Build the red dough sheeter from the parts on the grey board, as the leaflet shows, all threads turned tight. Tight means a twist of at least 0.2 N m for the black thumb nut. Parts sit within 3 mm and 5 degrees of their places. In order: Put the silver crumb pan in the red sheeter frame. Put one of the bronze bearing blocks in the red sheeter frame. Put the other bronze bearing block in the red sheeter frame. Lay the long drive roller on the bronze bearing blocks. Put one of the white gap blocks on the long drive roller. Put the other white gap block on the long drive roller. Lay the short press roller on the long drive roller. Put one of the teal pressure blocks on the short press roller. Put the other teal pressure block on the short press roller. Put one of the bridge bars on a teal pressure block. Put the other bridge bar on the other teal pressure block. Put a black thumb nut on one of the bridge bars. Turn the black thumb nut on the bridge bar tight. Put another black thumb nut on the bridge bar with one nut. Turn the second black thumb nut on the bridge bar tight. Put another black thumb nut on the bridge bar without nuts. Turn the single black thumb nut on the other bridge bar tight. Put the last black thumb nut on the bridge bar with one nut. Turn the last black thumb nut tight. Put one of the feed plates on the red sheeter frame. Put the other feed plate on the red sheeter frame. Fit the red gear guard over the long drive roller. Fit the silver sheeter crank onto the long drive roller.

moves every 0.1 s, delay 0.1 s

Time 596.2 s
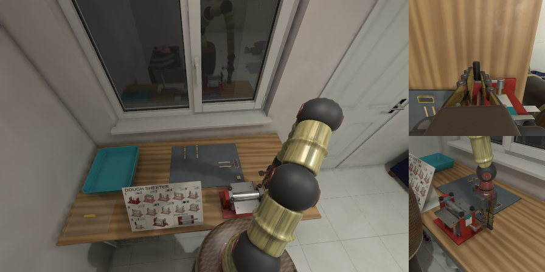C548 R599753370500600503509503400017e582584342

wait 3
R497499497
R498499497
R498498497
R498497497
R498497498
R498498499
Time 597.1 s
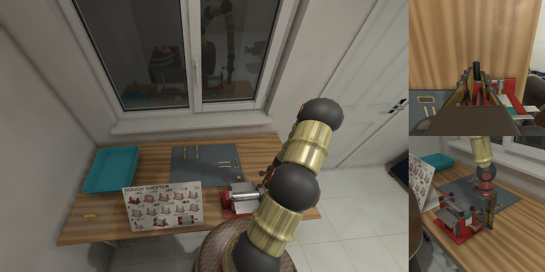C548 R599753370500600503509503400017e582584342

R498499500
R498499499
R498499499
R498500498
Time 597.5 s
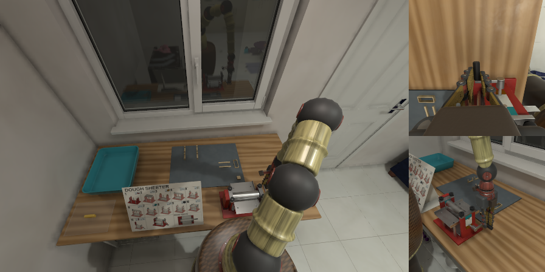C548 R599753370500600502509502400017e582584342

hold
R498499497
R498499496
R498499495
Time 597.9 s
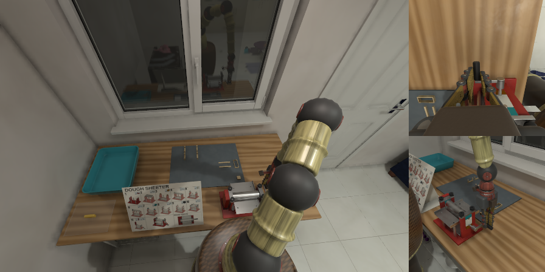C548 R599753370500600502509502400017e582584342

R498499495
R500497498
R500497499
R499497500499501500500
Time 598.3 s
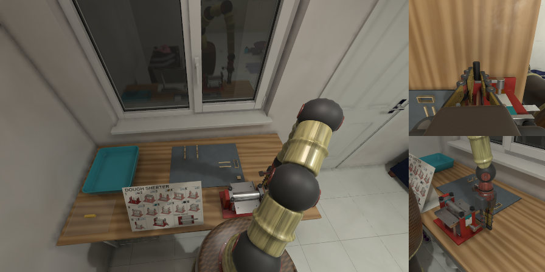C548 R599753369499600502508503400017e583584342

R498498499499502501500
R497498499500502501500
R498498498500502501500
R498497499500502501500
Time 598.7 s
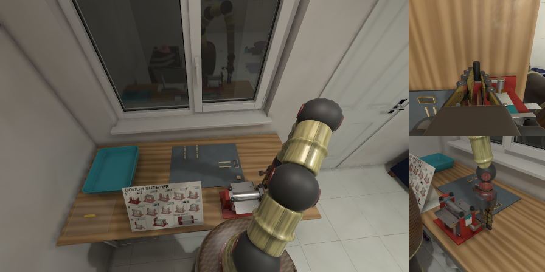C548 R599753369499600502506502400017e583585342

R498498499500502501500
R498498499500502501500
R498498499
R498497499500502500500
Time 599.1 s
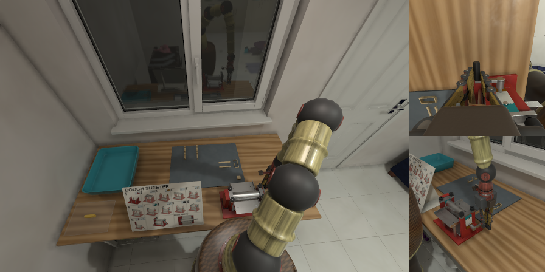C548 R598754369498600502503502400017e583585342

R498497499500502500500
R498498498500502501500
R497498498
hold
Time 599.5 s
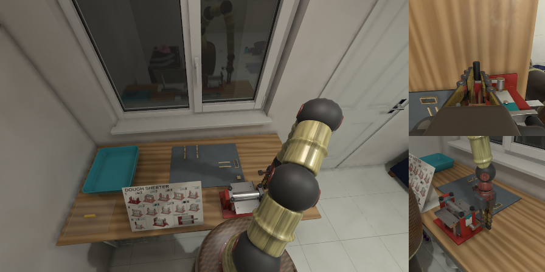C548 R598754369498600503501503400017e582584342

R497498498
R497499498
hold
hold
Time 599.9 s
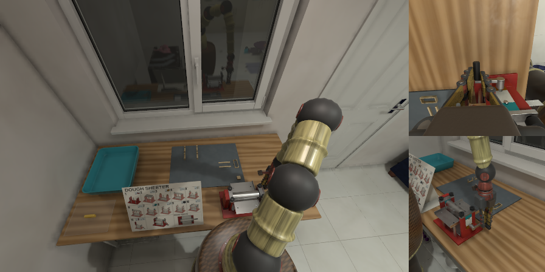C548 R597754369498600502502502400017e582585342

hold
hold
R500498499500500500500
hold
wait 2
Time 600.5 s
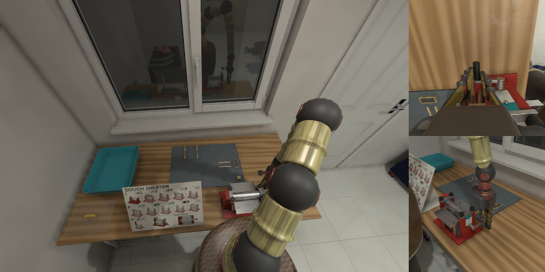C548 R597754369498600502502502400017e583585342

hold
R497498499
R496498498
R496498498
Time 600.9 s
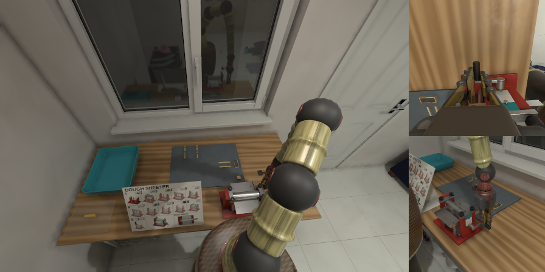C548 R597754369498600502503502400017e582585342

hold
hold
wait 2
R497498499500499501500
R497498499500498500500
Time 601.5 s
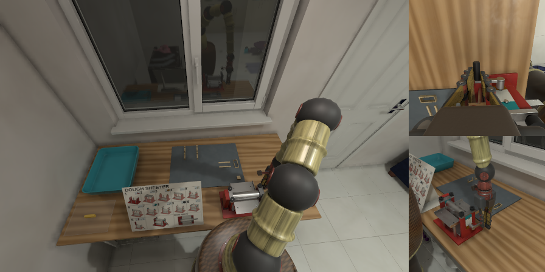C548 R596754369498600503503503400017e582584342

R497498499500497500500
R497498499
R497498499
R497498498500499500500
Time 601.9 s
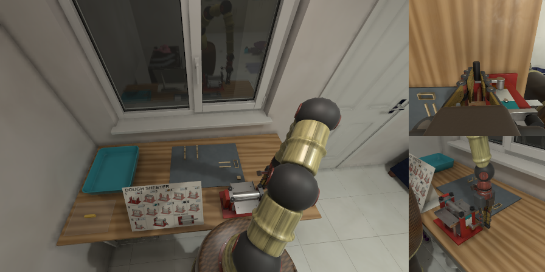C548 R596754369498600502507503400017e581584343

hold
hold
hold
hold
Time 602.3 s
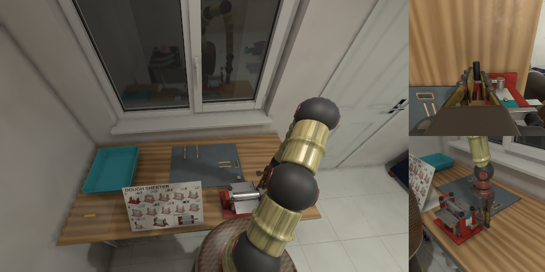C548 R595754369498600502508503400017e581584343

hold
R499501500496500500500
R499504500491500500500
R499507500485499499500
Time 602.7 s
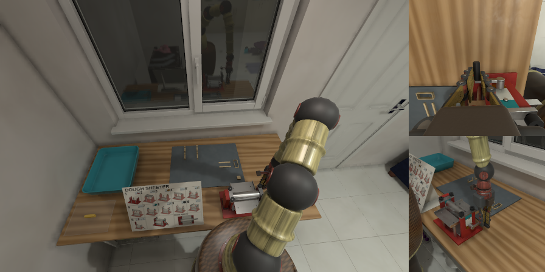C548 R595754370498600501508501400017e581585344

R499509500481499498500
R499509499479500498500
R500509498479500498500
R500510497479500498500
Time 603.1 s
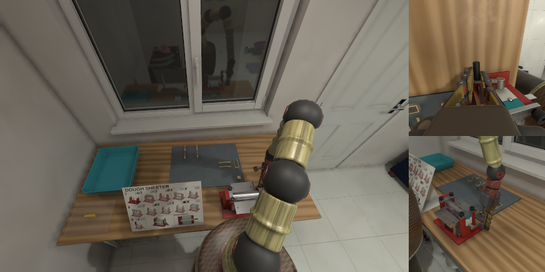C548 R595758370499597474509475404017e578594353

R500510496479499498500
R499509495479499498500
R499509495480499498500
R499509494480499498500
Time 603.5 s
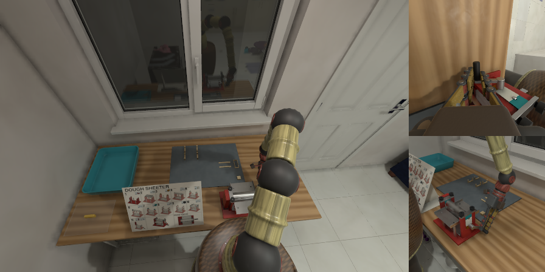C548 R595763368501584446509446416017e575611362

R499508493480499498500
R499506494484500498500
R499504495489500498500
R500502497494500499500
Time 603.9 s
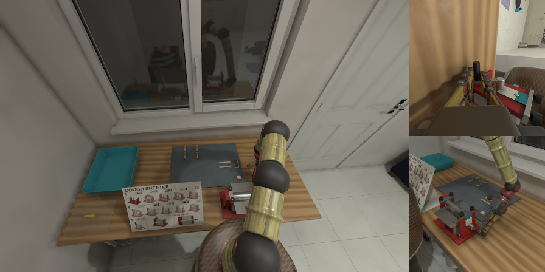C548 R595767366504565424508424436017e573632368

hold
R499500499500500500500
hold
hold
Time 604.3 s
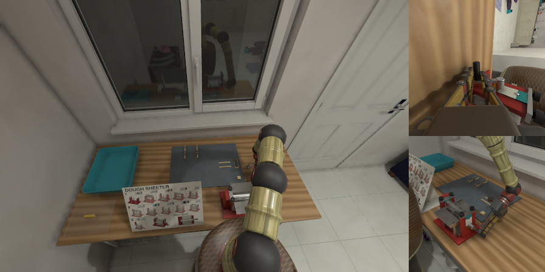C548 R595768366504560420508420441017e573637369

R500499499
R501499499
hold
hold
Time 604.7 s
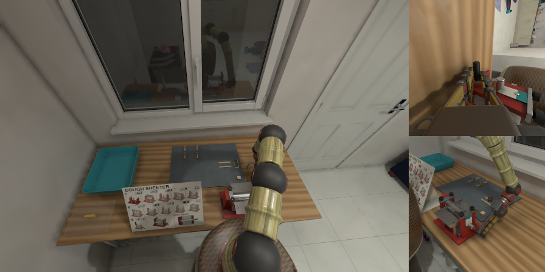C548 R595768365504559420507420441017e573637369

hold
R500498499500500500500
hold
hold
hold
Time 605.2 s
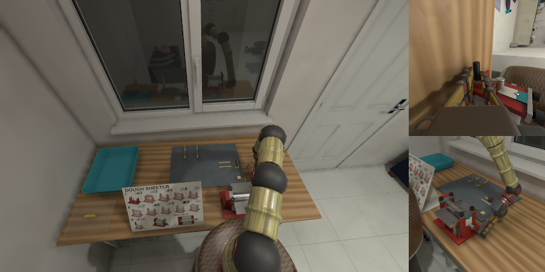C548 R595768365504559419507419441017e573638369

R499498499501500500516
hold
R499498498500500500500
hold
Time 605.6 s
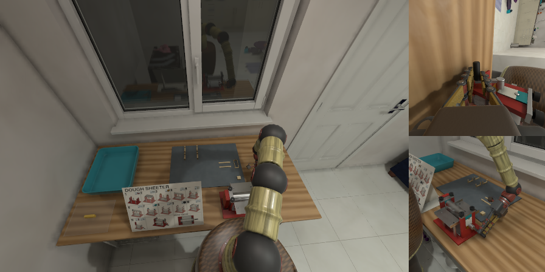C548 R595768365504560420507420441017e573637369

hold
R500499499
hold
hold
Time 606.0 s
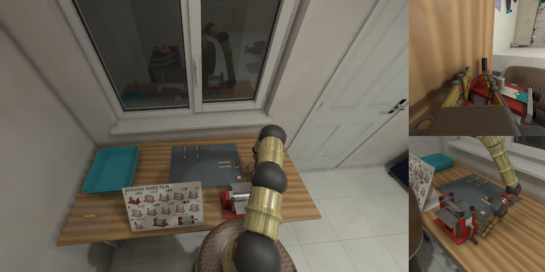C548 R595768365504559420507420441033e573637369

R500495502
R499489511501500500500
R499479519
R499466521
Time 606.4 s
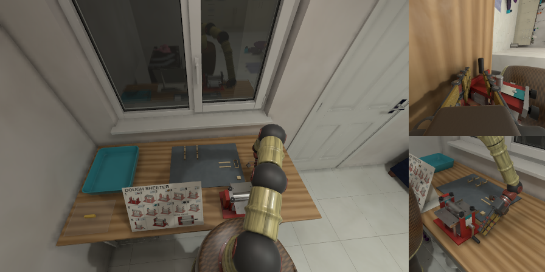C548 R595765369504560420507420440033e572637369

R498460516
R498465508
R499475502
R500484501
